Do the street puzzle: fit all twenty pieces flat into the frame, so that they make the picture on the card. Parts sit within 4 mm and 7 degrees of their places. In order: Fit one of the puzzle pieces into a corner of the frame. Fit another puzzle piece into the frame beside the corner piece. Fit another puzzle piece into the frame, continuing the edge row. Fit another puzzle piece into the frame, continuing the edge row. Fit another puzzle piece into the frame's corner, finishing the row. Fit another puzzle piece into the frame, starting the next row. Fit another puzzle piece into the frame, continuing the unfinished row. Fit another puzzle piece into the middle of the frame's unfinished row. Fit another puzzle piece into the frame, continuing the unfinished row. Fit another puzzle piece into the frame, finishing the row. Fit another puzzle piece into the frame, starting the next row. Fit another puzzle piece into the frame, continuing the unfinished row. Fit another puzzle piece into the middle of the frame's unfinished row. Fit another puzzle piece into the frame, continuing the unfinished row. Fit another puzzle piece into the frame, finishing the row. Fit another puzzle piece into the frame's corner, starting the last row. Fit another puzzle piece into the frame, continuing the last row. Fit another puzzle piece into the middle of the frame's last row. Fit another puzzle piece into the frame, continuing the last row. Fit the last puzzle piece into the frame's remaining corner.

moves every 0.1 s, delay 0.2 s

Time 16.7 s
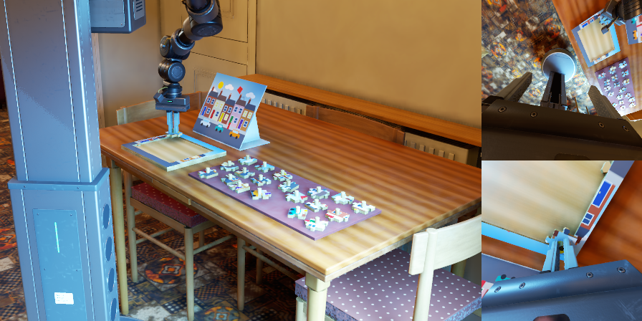C520 R444647738500600500403500523010e476542700 L392538682500600500600500496110e339445704

hold
R500494500
R500489500
R502487498
R504491494
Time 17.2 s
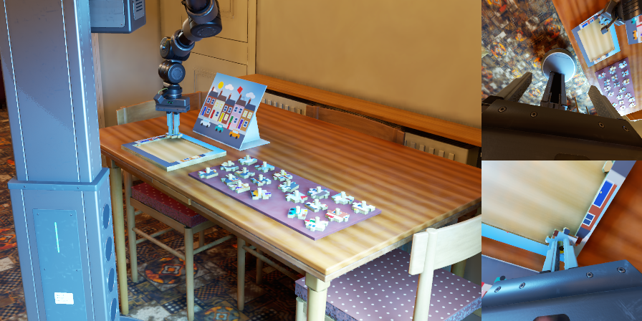C520 R444647738500600500403500523010e476542699 L392538682500600500600500496110e339445704

R504499494
R502507497
R500511499
R499509500
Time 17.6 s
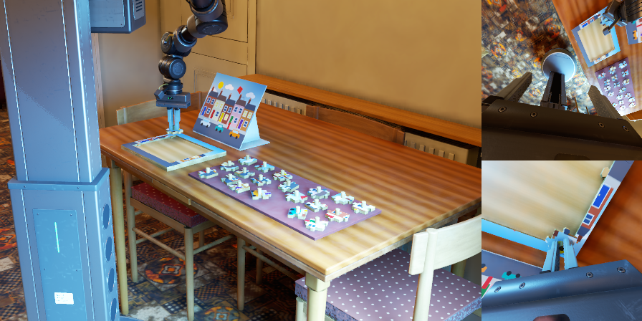C520 R445643737500600500403500523010e480541699 L392538682500600500600500496110e339445704

R499505500
R500502500
hold
hold
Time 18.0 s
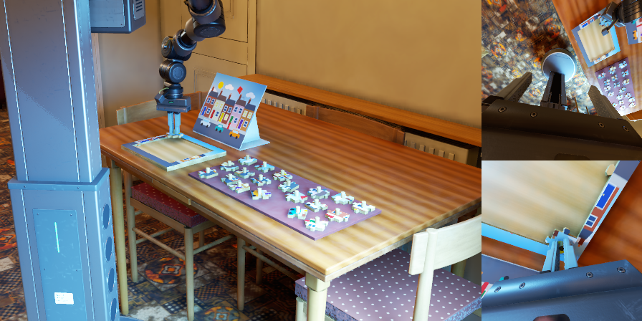C520 R445647737500600500403500523010e478543699 L392538682500600500600500496110e339445704

R500500500
R500501500
R500502500
hold
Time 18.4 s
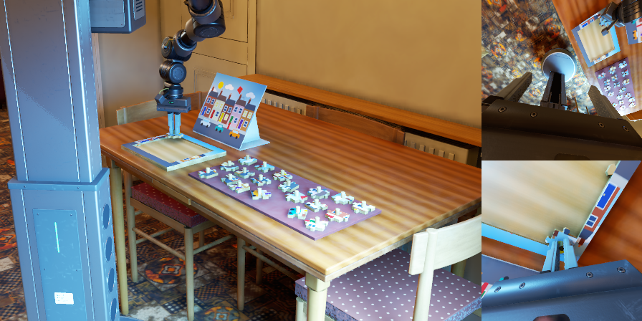C520 R445647737500600500403500523010e478543699 L392538682500600500600500496110e339445704

R500501499
R500503499
R500505500
R500506500
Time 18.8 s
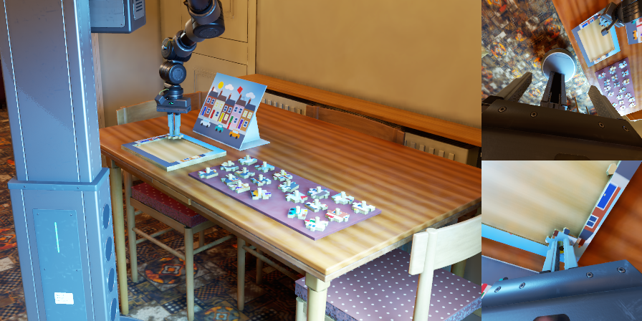C520 R445647737500600500403500523010e478543699 L392538682500600500600500496110e339445704

R500505500
R500506500
hold
hold
